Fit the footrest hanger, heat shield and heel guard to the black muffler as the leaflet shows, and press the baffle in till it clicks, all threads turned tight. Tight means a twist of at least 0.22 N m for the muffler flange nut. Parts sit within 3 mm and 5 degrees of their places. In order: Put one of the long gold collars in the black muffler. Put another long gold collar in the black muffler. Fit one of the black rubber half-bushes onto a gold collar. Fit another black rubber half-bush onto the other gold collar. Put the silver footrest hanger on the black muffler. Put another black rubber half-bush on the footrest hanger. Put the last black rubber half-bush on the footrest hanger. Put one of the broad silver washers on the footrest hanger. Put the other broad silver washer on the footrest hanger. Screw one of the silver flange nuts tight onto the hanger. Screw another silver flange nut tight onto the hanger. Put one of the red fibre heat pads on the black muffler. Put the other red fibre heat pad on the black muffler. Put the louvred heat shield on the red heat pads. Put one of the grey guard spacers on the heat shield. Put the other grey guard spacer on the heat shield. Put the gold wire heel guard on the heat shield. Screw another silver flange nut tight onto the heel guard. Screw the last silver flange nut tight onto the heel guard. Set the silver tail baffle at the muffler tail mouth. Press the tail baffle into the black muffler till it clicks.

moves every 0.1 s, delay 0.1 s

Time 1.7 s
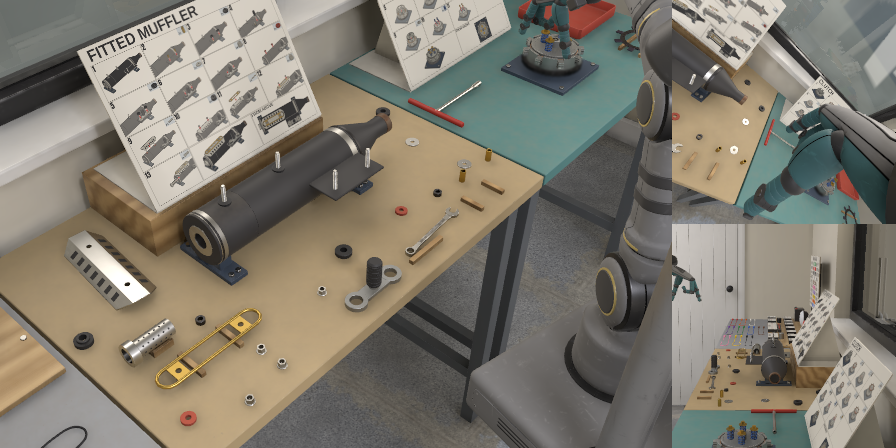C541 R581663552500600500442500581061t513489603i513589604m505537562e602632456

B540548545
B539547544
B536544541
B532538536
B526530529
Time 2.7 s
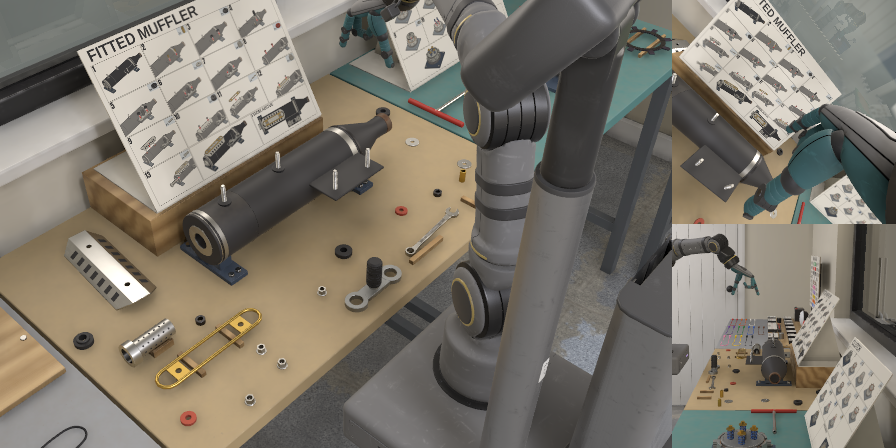C541 R513663544500600500426500567061t513489603i513589604m505537562e550632453

hold
hold
hold
R512514509500504500500t500503501i500498501
R524529518500507500500t500508501i500492501
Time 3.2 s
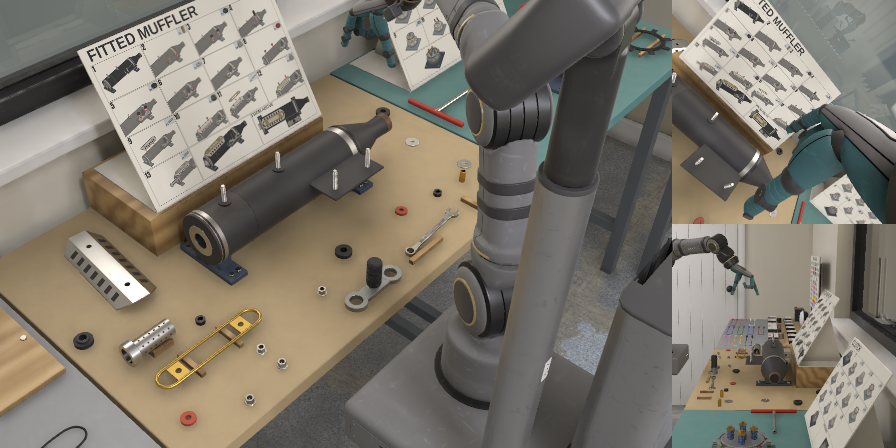C541 R513663544500600500426500568061t513489603i513589604m505537562e551632453

R534540525500510500500t500510498i500489497
R537543527500511500500t500511492i500488491
R538544528500512500500t500511487i500492488
R538544528500512500500t500510488i500492488
R538545528500512500500t500512493i500490494
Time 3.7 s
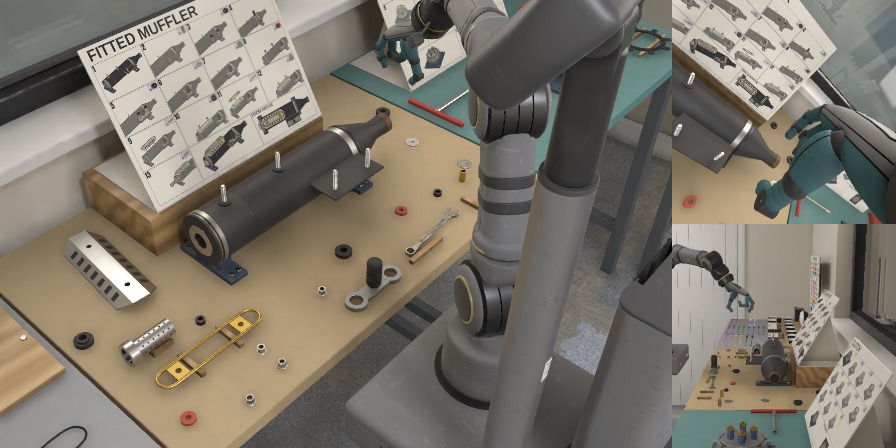C541 R528681555500600500438500578036t513506595i513572596m505537562e551633457

R538545527500512499500t501511497i501489497
R538544527500512499500t500505499i500497499
R538544527501512500500t501510498i502491497m500500498
R537544528501511500500t500501500i500498500m501500500
R537544528501511500500m500500501
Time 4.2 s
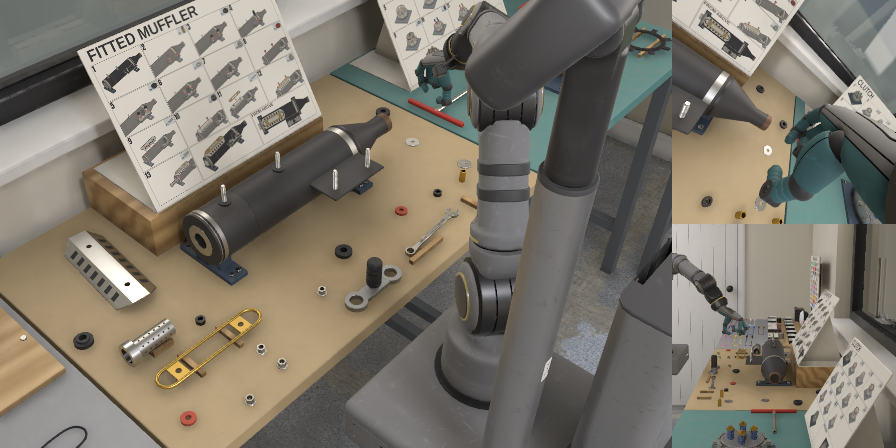C541 R546702567500600500454500589016t514519590i514559590m505537562e553637468

R537544528500511499500t500498500i500500501m500500501
R538545527500512500500t500506498i501491497m500500498
R538545527500512500500t500501500i500501500m500500499
R538544527501512500500i499503501m500500501
R537544527501512499500i499505502m500500501
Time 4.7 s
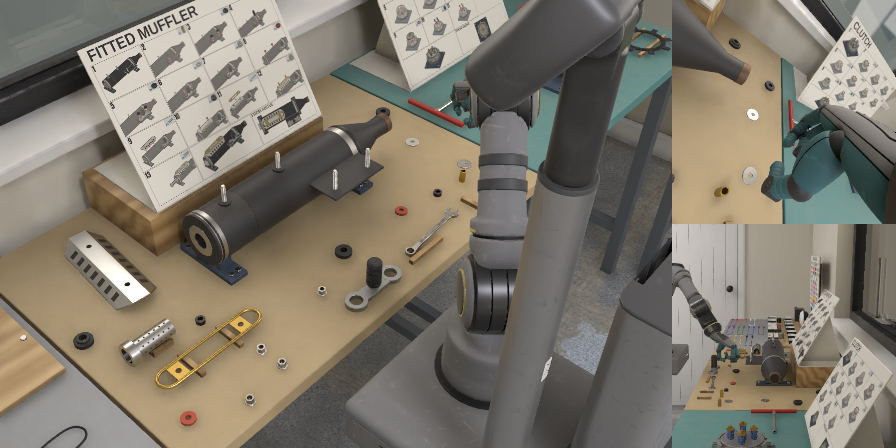C541 R563722579500600499470501595013t514521590i514556590m505537561e556647483

R536543527501511500500m500500501
R533539525501510500500
R528533521501509500500
R517521513
hold
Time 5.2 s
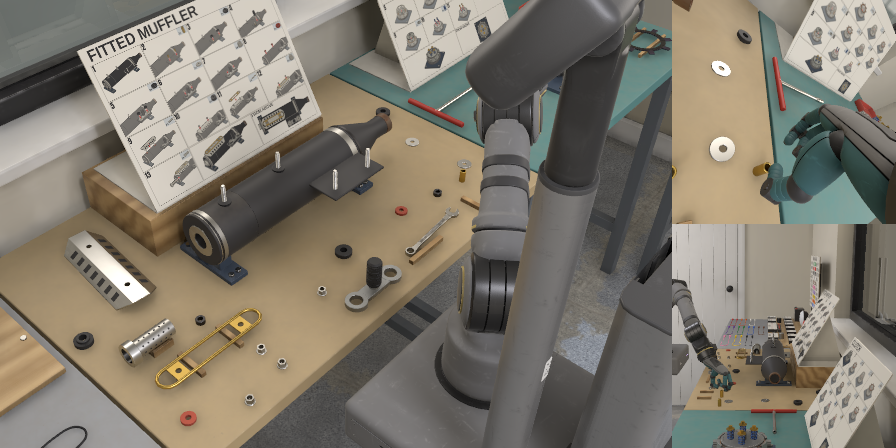C541 R578740590500600500486500599016t514519590i514560592m505537562e562662495

R501501502
hold
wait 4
R498499500
hold
hold
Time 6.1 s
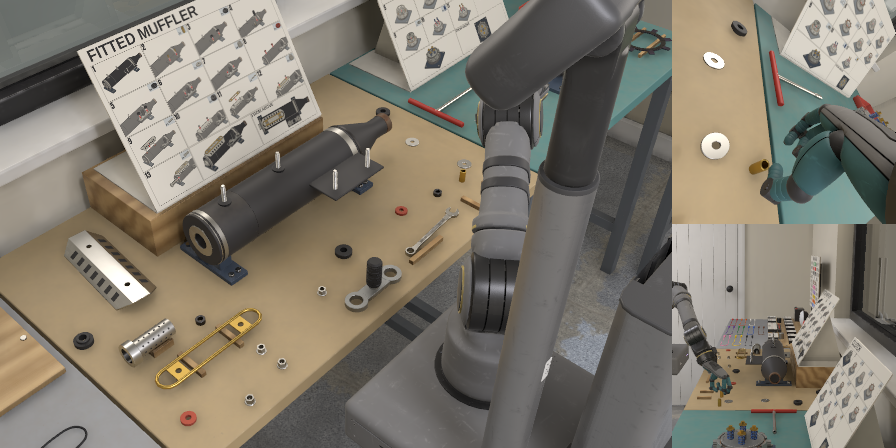C541 R579741591500600500487500599016t514519590i514560592m505537562e563665496

hold
R501509499
R503518497500501500500
R503523497
R501520498
R500512500
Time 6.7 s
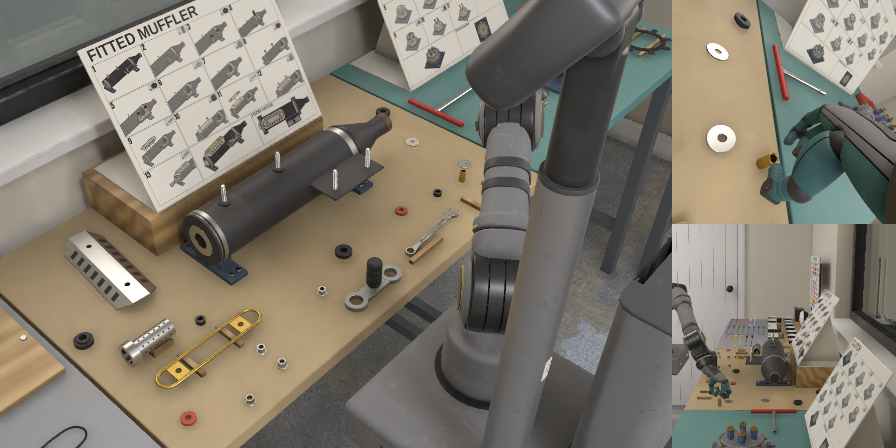C541 R580746590500600500487500599016t514519590i514560592m505537562e564666497

R500506500
hold
Rt501503500i501497500
Rt501505500i501495500
Ri501495500
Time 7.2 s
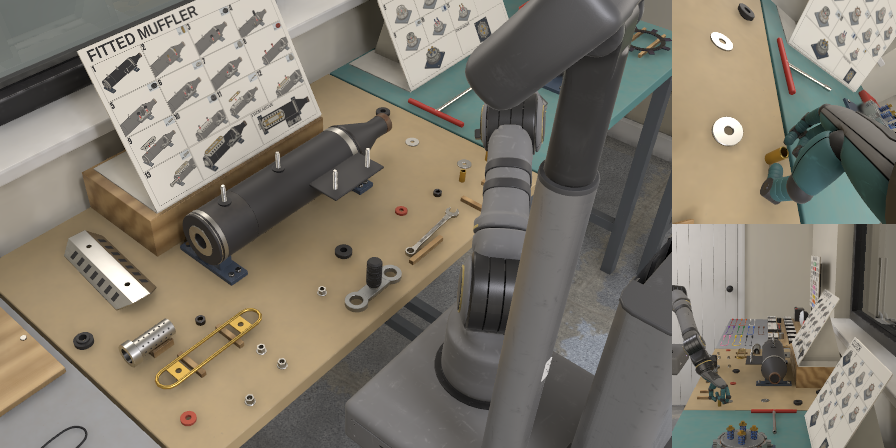C541 R580749590500600500488500599016t514520590i514559592m505537562e564668498

Ri500495500
Ri500495500
Rt500501500i500495500
Rt500502500i501495500
Rt500503500i501495500
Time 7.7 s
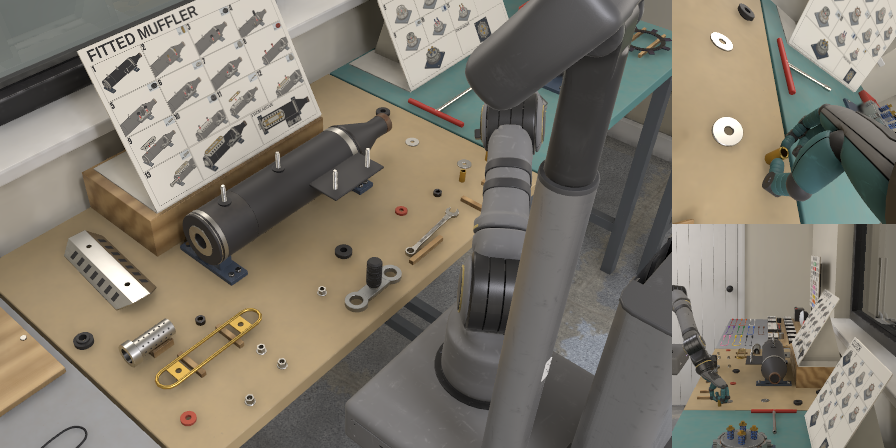C541 R580749590500600500488500599007t515525590i515551592m505537562e564668498

Rt500504500i501495500
Rt500499499i500499499
Rt500502499i500498498m500500499
Rt501504498i501496497m500500497
hold
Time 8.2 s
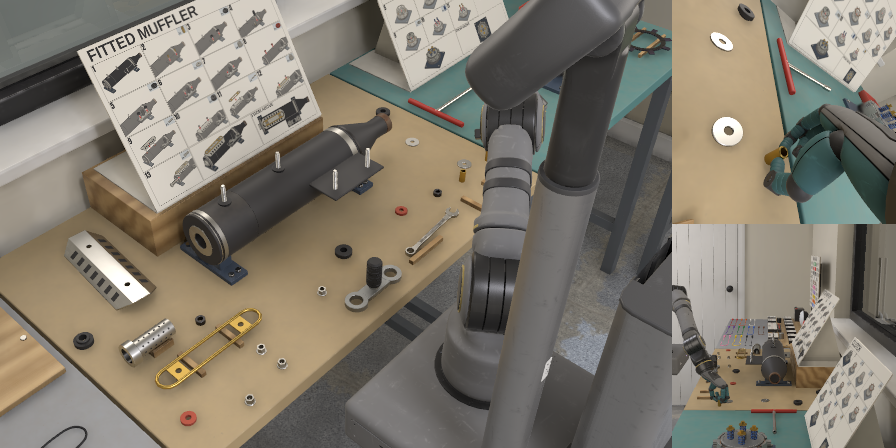C541 R580749590500600500488500599004t514525590i516548592m505537562e564668498

Rt501505498i501495498m500500497
Rm500500497
hold
Rm500500497
hold
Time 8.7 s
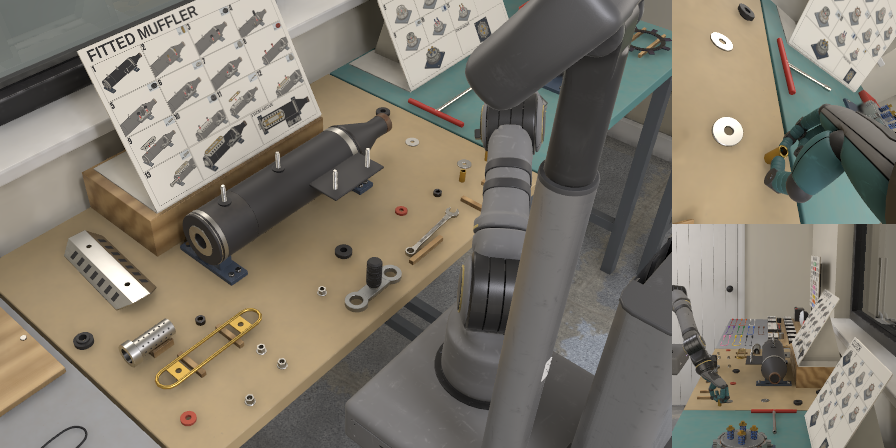C541 R580749590500600500488500599002t515527590i516547592m505537557e564668498

R499498500
R496490498500499500500m500500498
R491482495500498500500
R476477488500494500500
R461475480501491500500m500501498
R451475475501489501500
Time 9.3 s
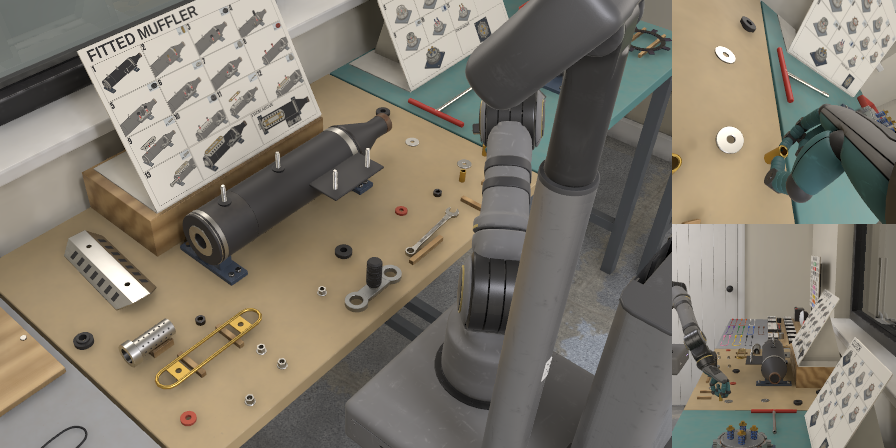C541 R577744589500600500485500599002t515527590i516547592m505537554e563663496

R448475473501488501500
R447475473501488501500
R447475472501488500500
R446476472501487500500
R447476472500487501500
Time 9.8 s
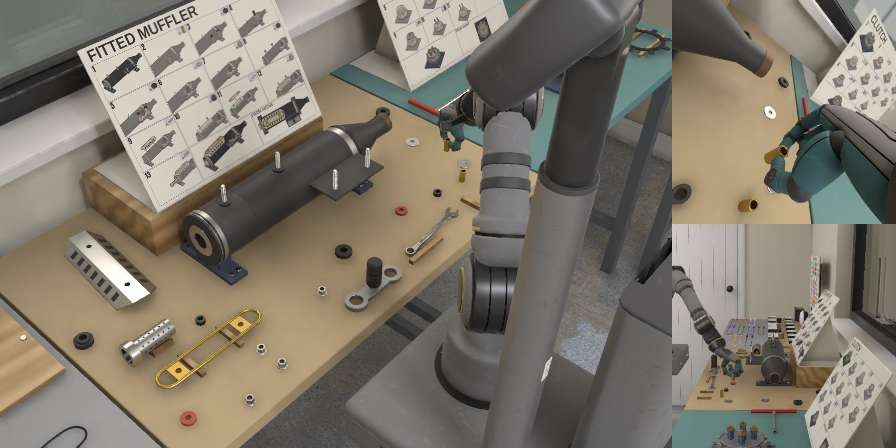C541 R554733577499600503467497594003t515527590i516547592m505538553e557648484

R447476473500488501500
R447475473501488501500
R448476473501488501500
R449476474501488501500
R454479477500489501500
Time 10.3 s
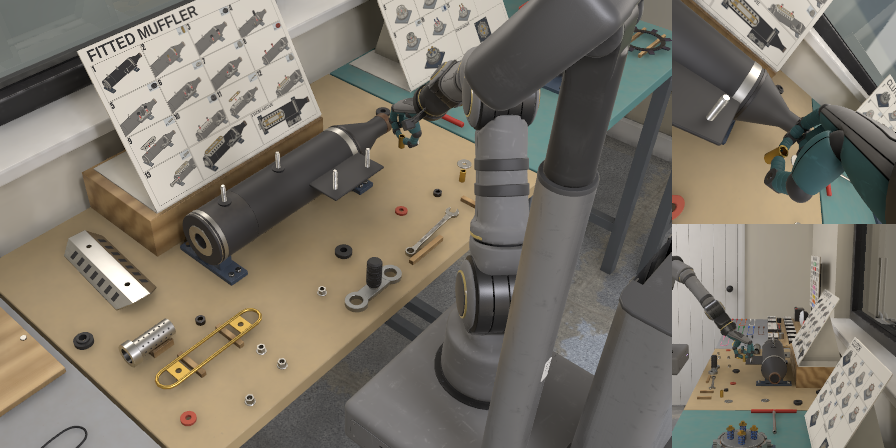C541 R530722565497600505450495586003t515527590i516547592m505538553e552640473

R463483481500491500500
R477490488500494500500
hold
R497498499
hold
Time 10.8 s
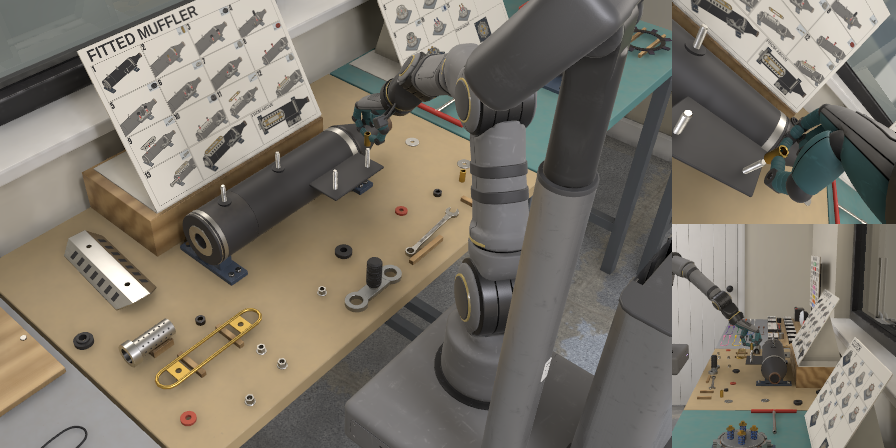C541 R515716557497600505440494579003t515527590i516547592m505538553e549637467

hold
hold
hold
R501501501
hold
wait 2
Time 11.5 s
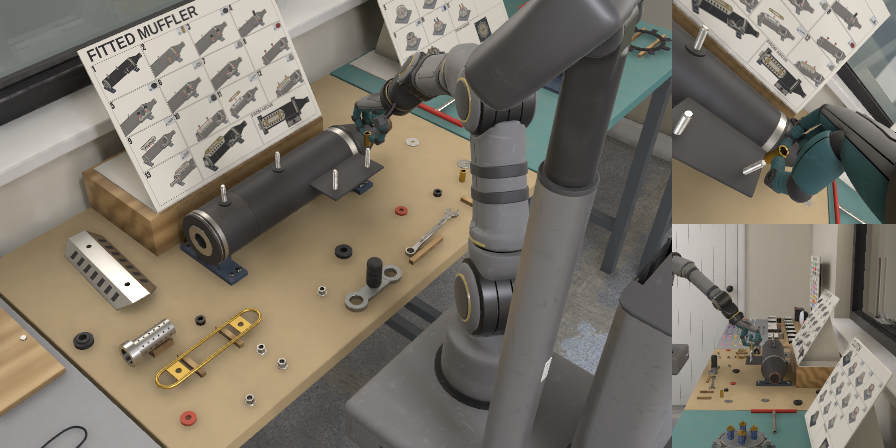C541 R515716557496600505439494579003t515527590i516547592m505538553e549637467

hold
R500501502499500500500
R501502503498500500500
R501504503
R500505501
R500506500
R500507500
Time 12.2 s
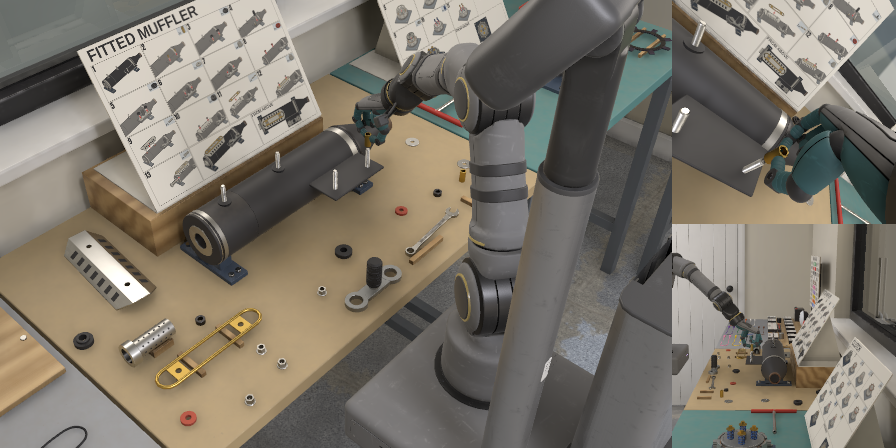C541 R515717558496600503439495579003t515527590i516547592m505538553e549637468

R500507500
R500507500
R499507500
R500507501
R500507501
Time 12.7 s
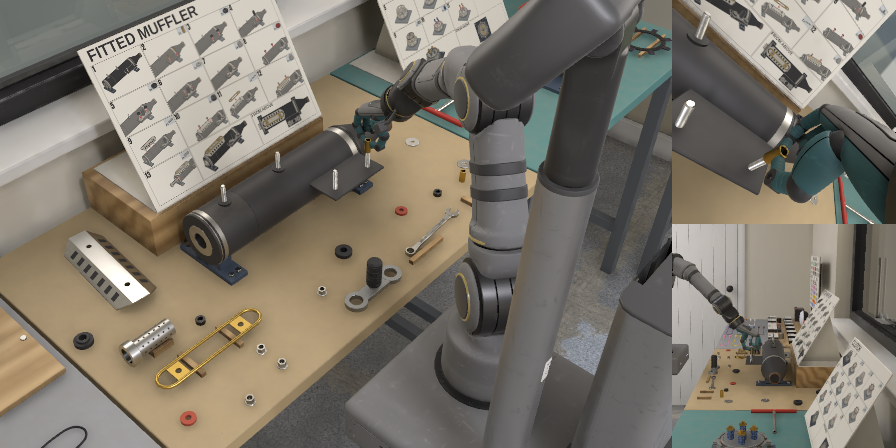C541 R515720558496600503439495579003t515527590i516547592m505538553e549638470

R500507501
R499507501
R499507501
R500507501
R500507500
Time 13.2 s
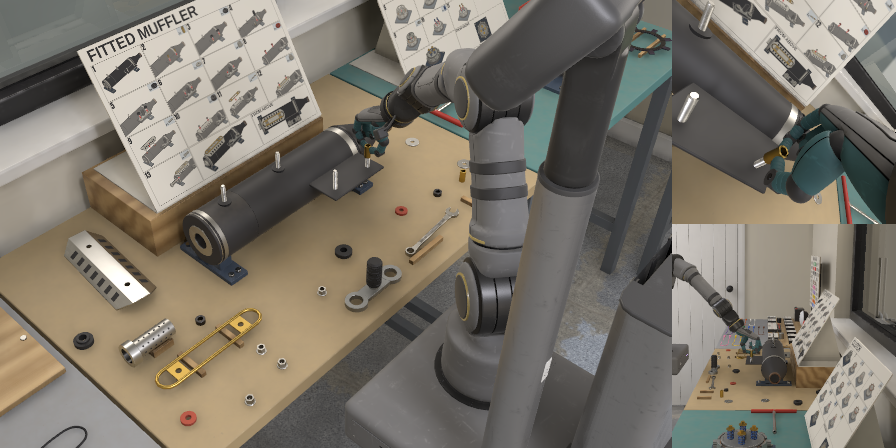C541 R515723558496600503439495579003t515526590i516546591m505538553e550639471

R500507501
R500507501
R500507501
R499507500
R499507500
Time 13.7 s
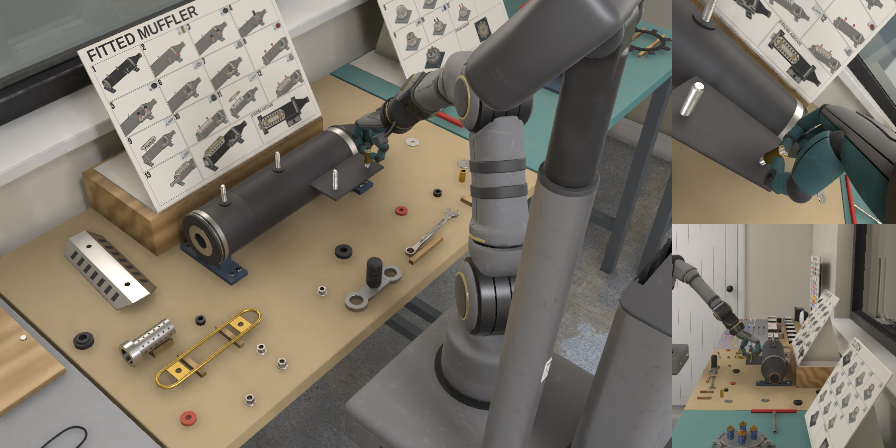C541 R515726558496600503439495579003t515526590i516546591m505538553e550640473

R500506501
R500505501
hold
hold
Rt501504499i500497499
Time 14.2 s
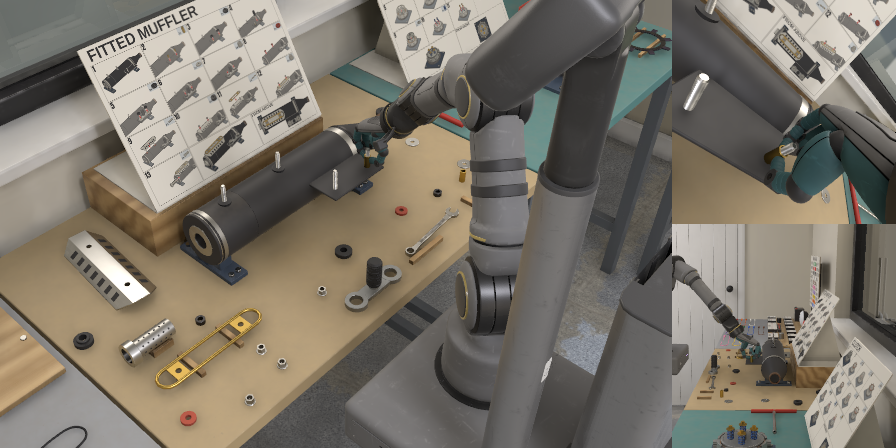C541 R515728558496600503439495579003t515526590i516546591m505538553e550640474

Rt500502500i500499500
Rt500499500i500501500
hold
Rt500498500i500502500
Rt500497500i500502500
Rt500495501i500505500
Rt499492500i499511500m500499504
Rt499495500i498510500m500498506
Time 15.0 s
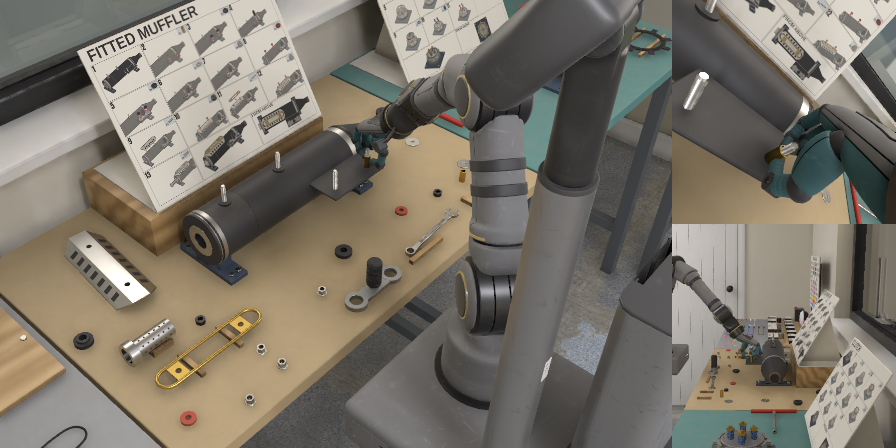C541 R515729558496600503439495579009t515522590i516550592m505538553e550640474

Rt499499500m500499506
Rm500500505
Rm500501504
hold
R500499500m500500502
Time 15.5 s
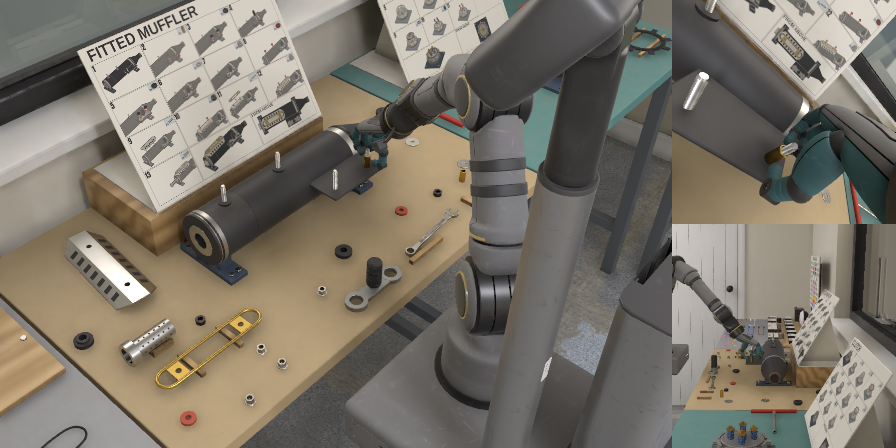C541 R515729558496600503439495579017t514519591i514559592m505536561e550640474

R500498500
R500488500
R501475501
R512471504
R527478509499500499500
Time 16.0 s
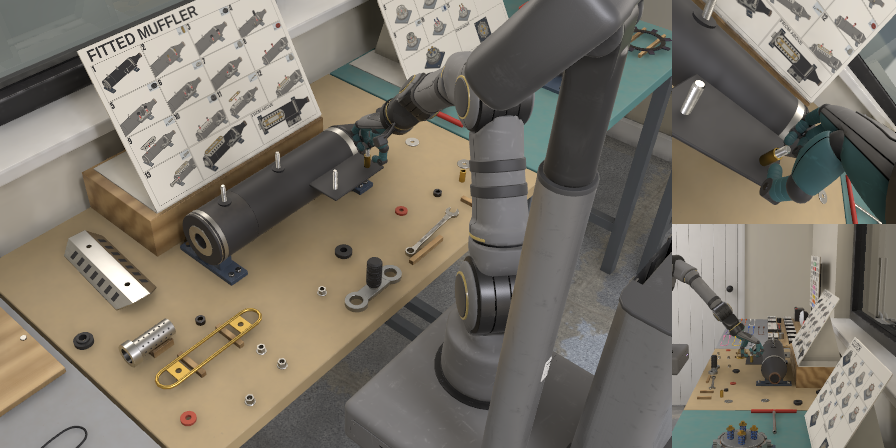C541 R515725558496600503439495579017t514519591i514560592m505536562e550639472

R541495513
R548510516499500499500
R550521516499500499500
R550525516e513514522
R550526516499500499500e514516522
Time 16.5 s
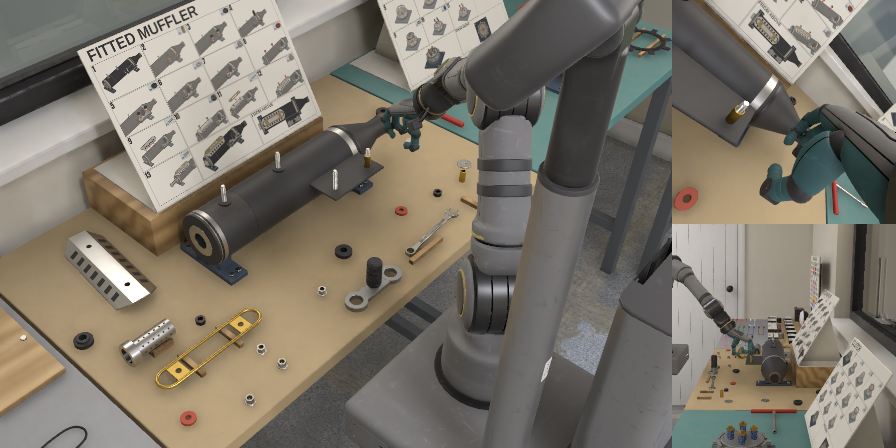C541 R532723563497600502439497579017t514519591i514560592m505536562e555640474

R549527516
R549527516499500498500
R547526515
R541522513
R533517510500501499500
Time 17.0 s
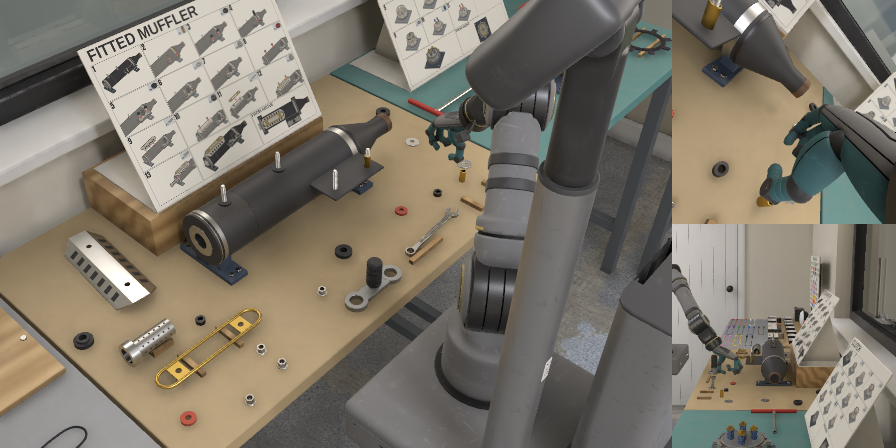C541 R555735570499600500439499579017t514519591i514560592m505536562e562649485

R521511506
hold
hold
R499500500500500500500
hold
hold
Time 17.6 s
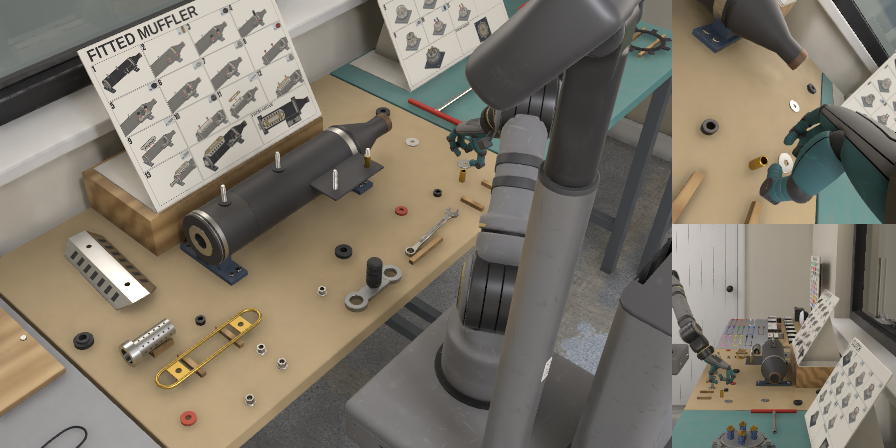C541 R564740573500600500440500580017t514519591i514560592m505536562e566654488

R500507500
R500517500
R500523500
R499522500
R499515500
hold
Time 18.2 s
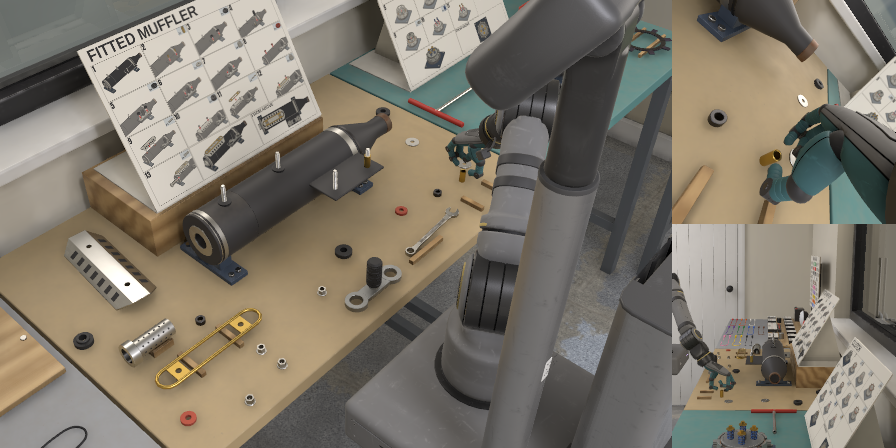C541 R564747573500600500440500580017t514519591i514560592m505536562e568657490

hold
Rt500502500i500498500
Rt501505500i501495500
hold
Rt500504500i500495500
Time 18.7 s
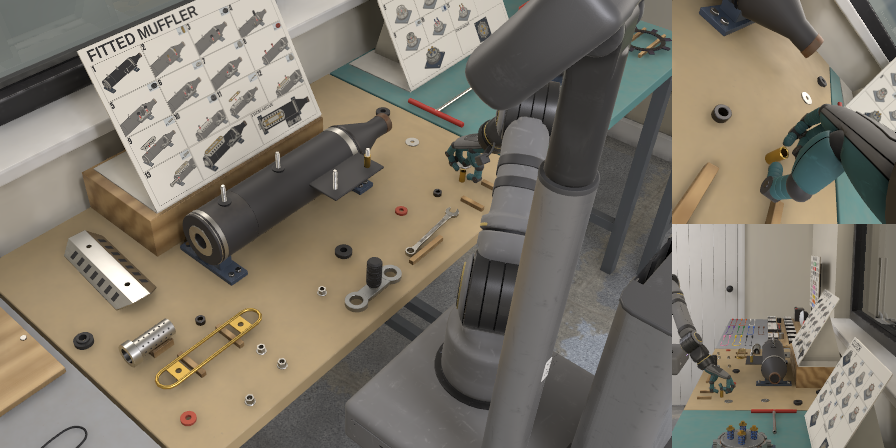C541 R564749573500600500440500580012t514522591i514557592m505536562e568658491

Ri500495500
Ri501495500
Rt500502500i501495500
Rt500503500i500495500
Rt500503500i500495500
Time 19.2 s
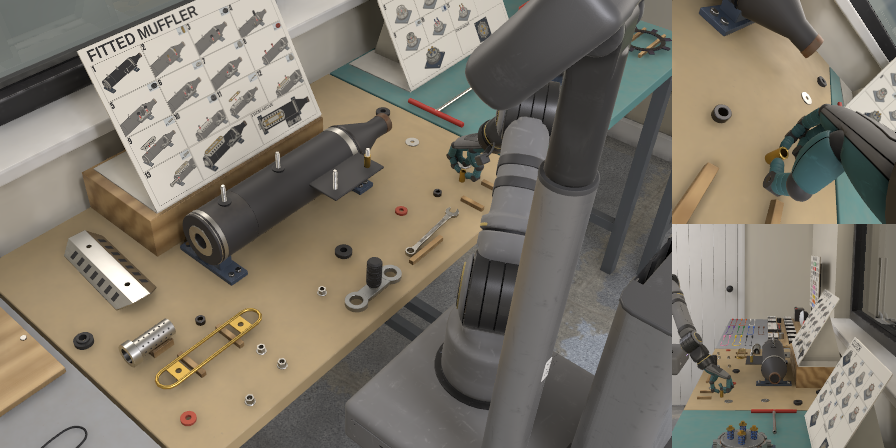C541 R564749573500600500440500580005t514525591i515549592m505536562e568658491

Rt500499500i500499500
Rt500501498i500498498m500500499
Rt501504497i501496497m500500497
hold
Rt501505498i501495498m500500497
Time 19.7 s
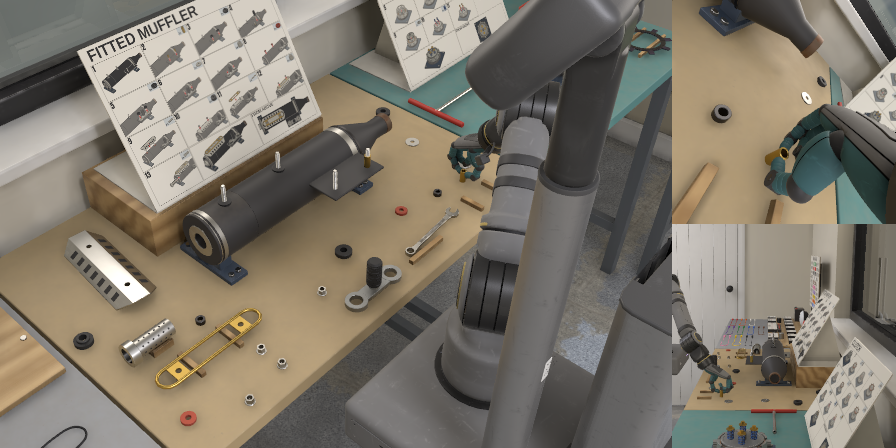C541 R564749573500600500440500580003t515526590i516547591m506537561e568658491

Rm500500497
Rt500504499
Rm500500497
hold
R499499500
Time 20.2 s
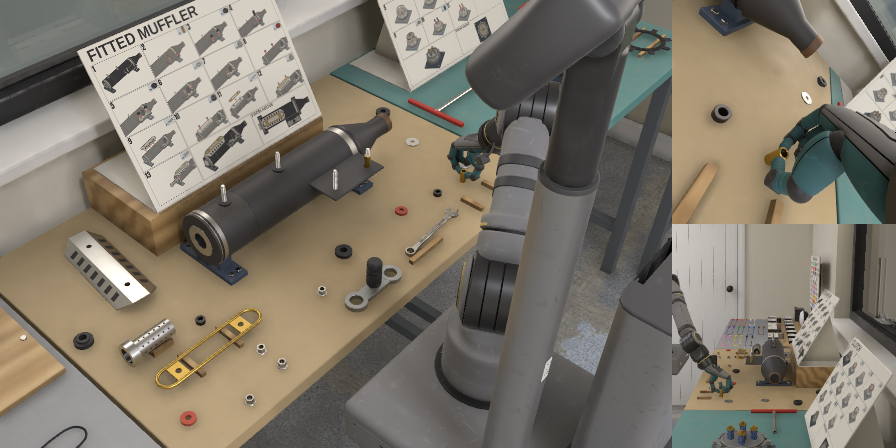C541 R564749573500600500440500580003t515526590i516547591m506537556e568658491

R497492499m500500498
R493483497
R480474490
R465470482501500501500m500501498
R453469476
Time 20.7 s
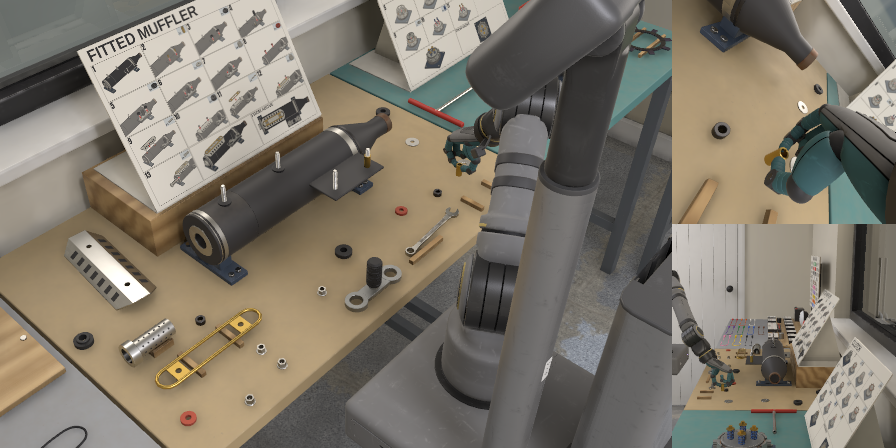C541 R560743571500600500440500580003t514526590i516547591m506537554e566654488

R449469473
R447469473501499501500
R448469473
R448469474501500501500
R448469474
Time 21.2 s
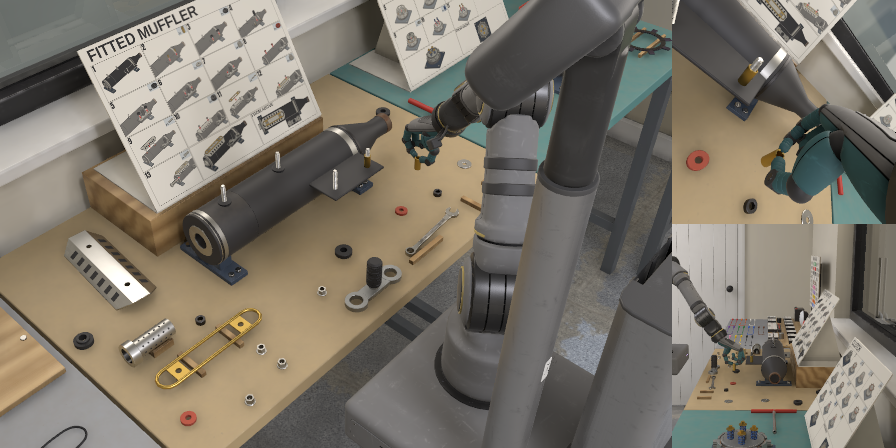C541 R537729559498600503439497579001t515528590i516545591m506538553e557641475

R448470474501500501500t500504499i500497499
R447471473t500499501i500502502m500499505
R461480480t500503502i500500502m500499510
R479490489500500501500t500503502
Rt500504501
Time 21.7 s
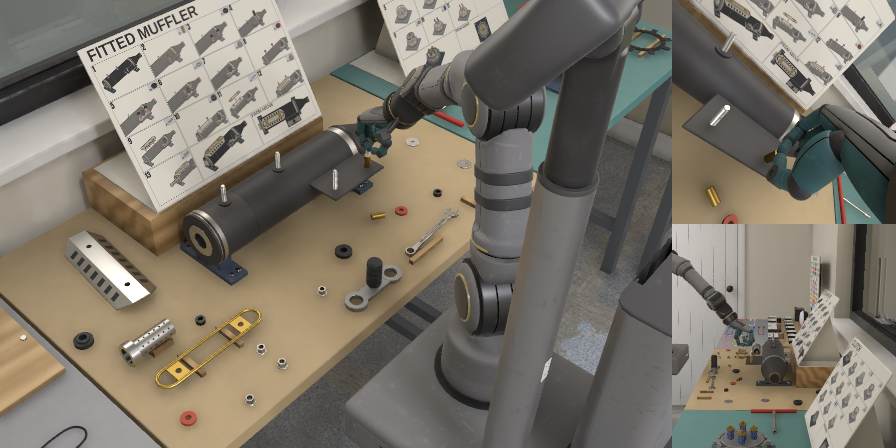C541 R515717548498600504440495580000t515531590i516543591m506536559e550634461

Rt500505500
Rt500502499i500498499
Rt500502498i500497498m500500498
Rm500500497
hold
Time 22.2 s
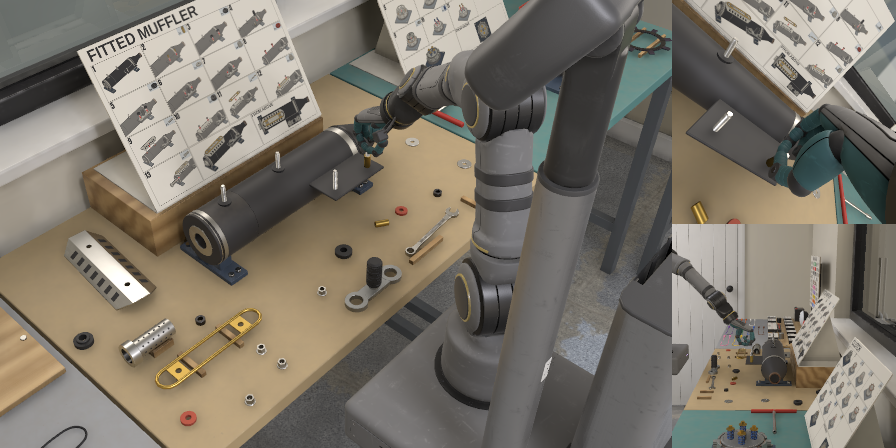C541 R515717548497600504440495580000t514534591i516543591m506537561e550634460

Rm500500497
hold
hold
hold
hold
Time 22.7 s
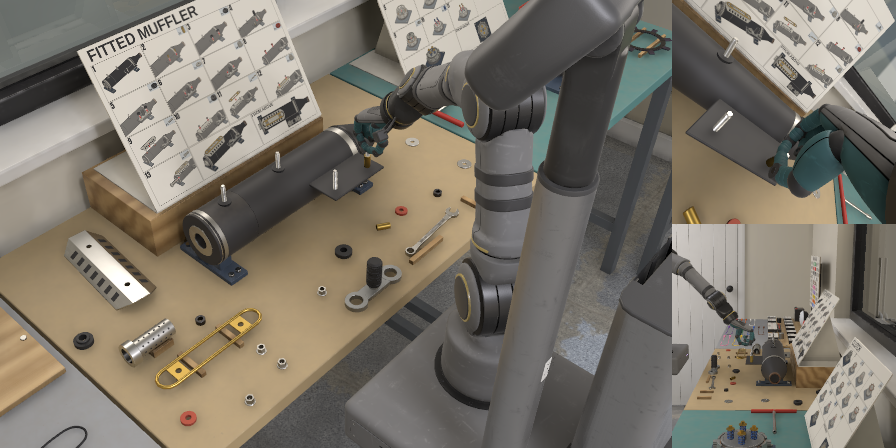C541 R515717548497600504440495580000t514534590i516543591m506537558e550634460

R500501500
R504507498497503505500t500501499i500499499
R509514496494505510500t500499500i500502500m500500502
R513520495491507514500t500493500i499509500m499500504
R514523494491507516500t500487500i498515500m499500504
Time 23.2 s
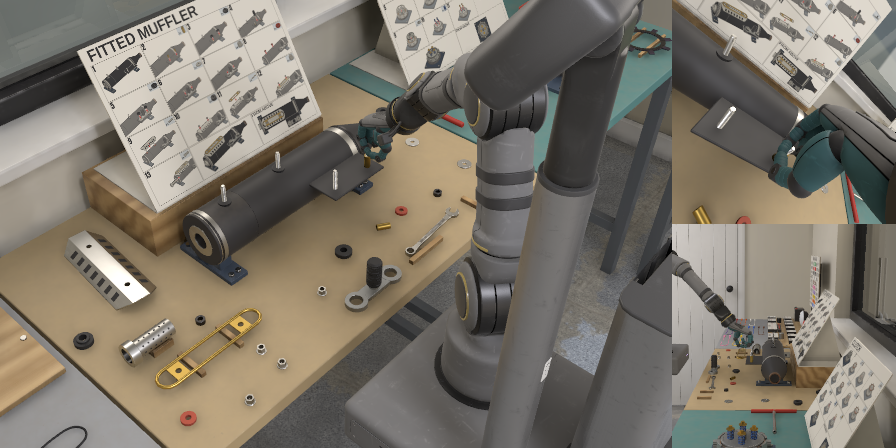C541 R516720546489599500443494582000t514533590i516544591m506537559e551634461

R514524493490508516500t500487501i498514500m500500502
R514524493490508517500m500500501
R514524494490508517500t500496500
R514525494491508517500
R514525493491508516500
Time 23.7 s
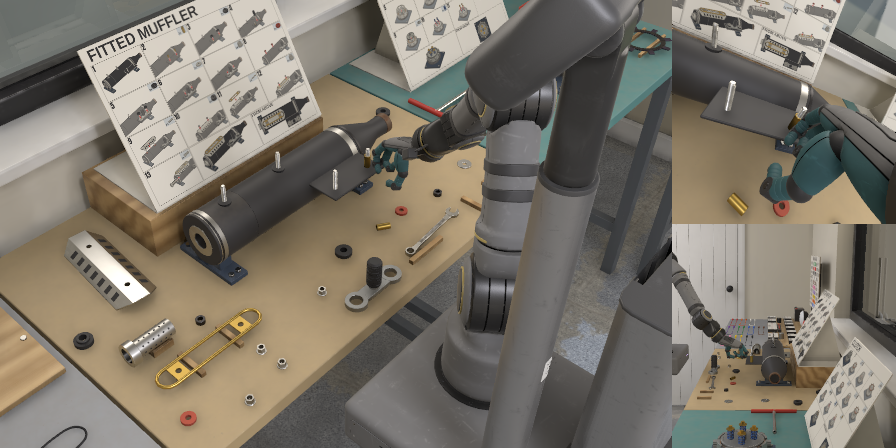C541 R522730543463592488455494589016t514519591i514559591m505536562e556637468

R514524493491508516500
R514524493490508516500
R514524492490508516500
R513523493491507515500
R510519494493506512500
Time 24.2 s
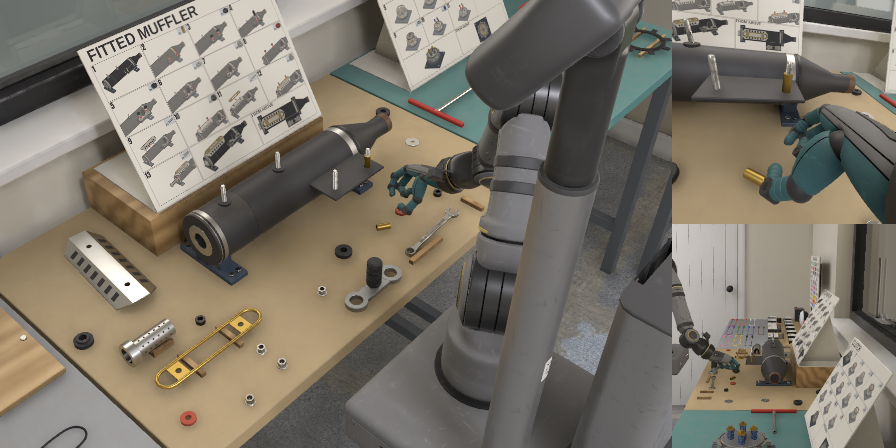C541 R528741539440578481468498595016t514519590i514559591m505536562e563643477

R506512497496504508500
hold
hold
hold
R493504498499499499500
R487508496499498499500
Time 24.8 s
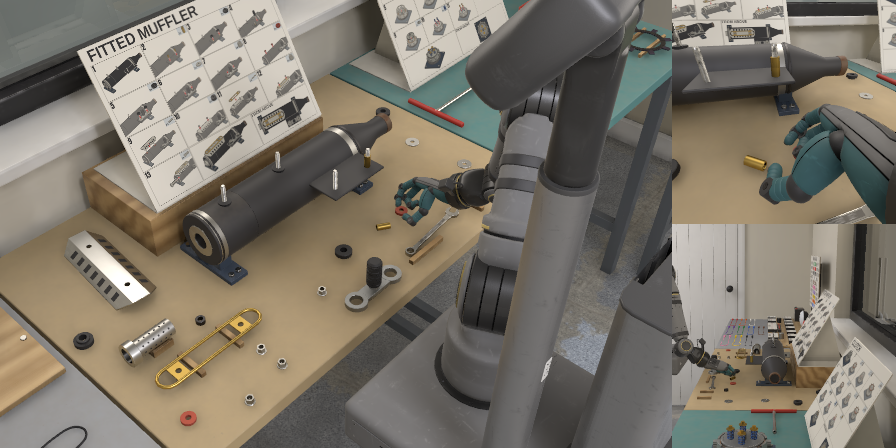C541 R529745538432571481473499596017t514519590i514559591m505536562e567647482

R483512495
R484513496500498500500
R489514497
R494514499
R498510500
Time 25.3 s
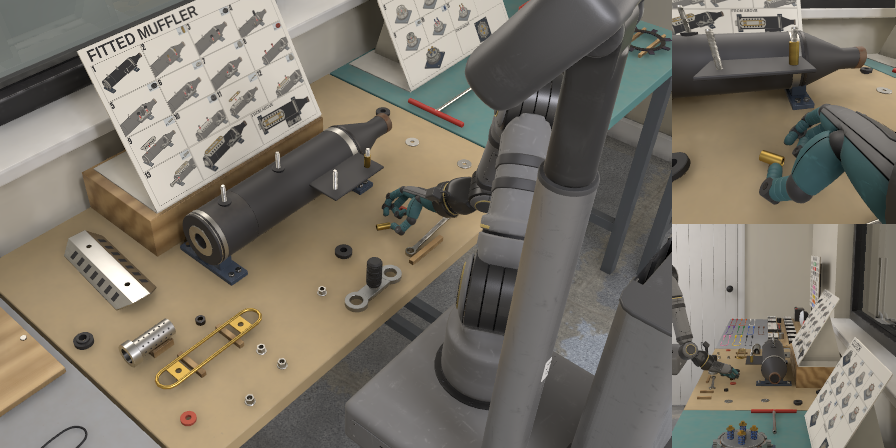C541 R524750536433571478470500595017t514519590i514559591m505536562e566650485

hold
hold
Rt500503500i500498500
Rt500505500i500496500
hold
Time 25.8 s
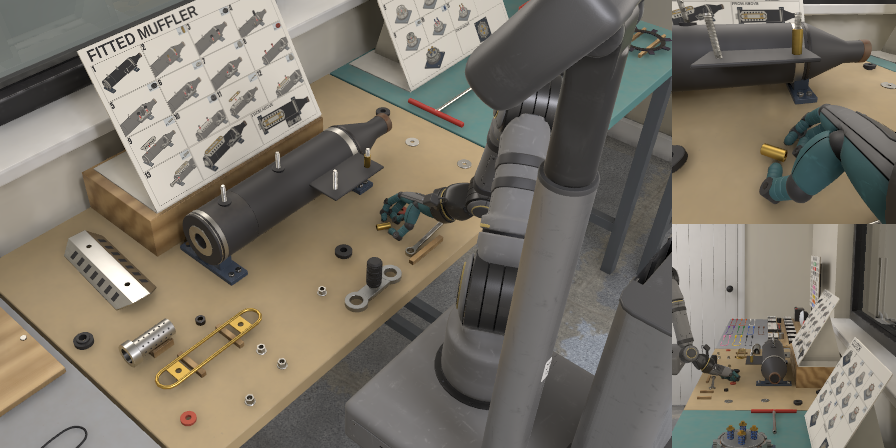C541 R523752536433571478470500595015t514520590i514558591m505536562e566652486

Ri500496500
Rt500502500i500496500
Ri500496500
Rt500502500i500496500
Rt500503500i500496500
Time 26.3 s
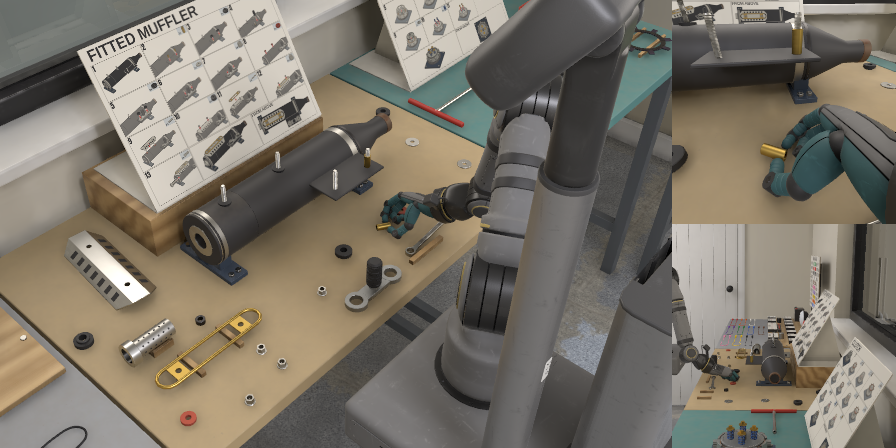C541 R523752536433571478470500595007t514525590i515553591m505536562e566652486

Rt500503500i500495500
Rt500503500i500495500
Rt500499500i500499500
Rt500501499i500499499
Rt501503497i501497497m500500497
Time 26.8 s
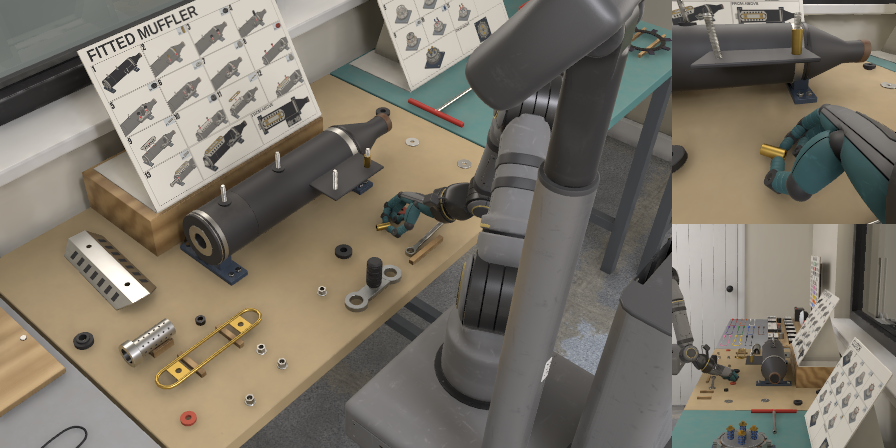C541 R523752536433571478470500595004t515526591i515549592m505536562e566652486

hold
Rt500503499i500497499
Rt500501500i500498500m500500497
hold
hold
